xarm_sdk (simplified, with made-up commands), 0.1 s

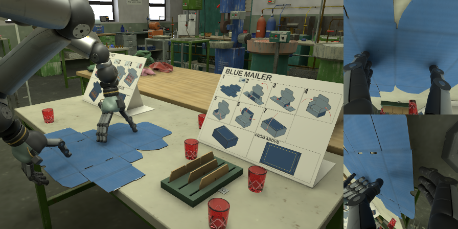R 345 -44 798, 54 11 -83, -84 8 -54, 80, tips 0 -50 145, 23 48 146, 0 48 147, -23 48 147. L 620 20 800, -4 -26 -96, 100 -1 -4, 126, tips 0 76 144, 23 -75 146, 0 -74 147, -23 -74 146. Base. Camera 99 -822 1220, 65 68 -33, 72 -69 -1
right.set_servo_cartesian([344.8, -44.2, 797.8, -147.1, 7.6, -90.5])
right.set_gripper_position(536)
right.move_thumb(0.0, -49.6, 145.2)
right.move_index(23.0, 47.8, 146.4)
right.move_middle(0.0, 47.7, 146.6)
right.move_ring(-23.0, 48.0, 146.7)
left.set_servo_cartesian([620.2, 19.8, 800.4, -177.8, 15.1, 90.1])
left.set_gripper_position(850)
left.move_thumb(0.0, 76.2, 144.4)
left.move_index(23.0, -75.1, 146.1)
left.move_middle(0.0, -73.5, 146.6)
left.move_ring(-23.0, -74.1, 146.4)
base.move(0.0, 0.0, 0.0)

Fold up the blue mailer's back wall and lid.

right.set_servo_cartesian([359.7, -44.7, 803.1, -147.1, 7.6, -90.5])
right.set_gripper_position(537)
right.move_thumb(0.0, -49.3, 145.3)
right.move_index(23.0, 48.1, 146.4)
right.move_middle(0.0, 48.1, 146.6)
right.move_ring(-23.0, 48.5, 146.7)
left.set_servo_cartesian([619.2, 20.3, 796.8, -177.5, 15.1, 90.3])
left.move_thumb(0.0, 75.6, 144.4)
left.move_index(23.0, -70.2, 147.7)
left.move_middle(0.0, -73.3, 147.2)
left.move_ring(-23.0, -74.4, 146.3)
